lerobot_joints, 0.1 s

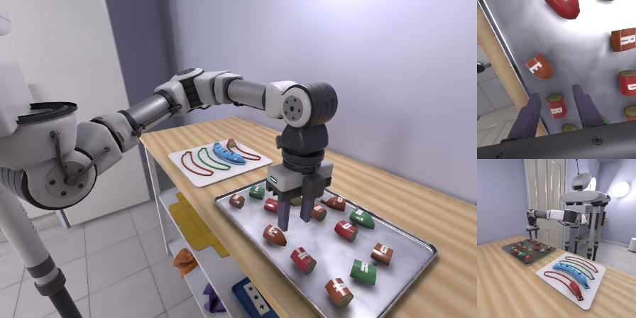R joints -28 104 82 116 74 91 8, 605 -222 79, 0 1 -100, 99 -12 0, 44. Torso joints 568. Base. Camera 326 -458 379, 49 76 -43, 84 -55 -2
{"j1.pos": -28.5, "j2.pos": 104.2, "j3.pos": 82.5, "j4.pos": 116.2, "j5.pos": 74.1, "j6.pos": 90.8, "j7.pos": 7.9, "grip.pos": 40, "t1.pos": 567.5, "forward.pos": 0.0, "left.pos": 0.0, "turn_left.pos": 0.0}

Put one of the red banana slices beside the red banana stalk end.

{"j1.pos": -23.3, "j2.pos": 103.9, "j3.pos": 84.4, "j4.pos": 115.1, "j5.pos": 75.3, "j6.pos": 89.1, "j7.pos": 3.4, "grip.pos": 40, "t1.pos": 568.7, "forward.pos": -0.2, "left.pos": -0.2, "turn_left.pos": 0.0}
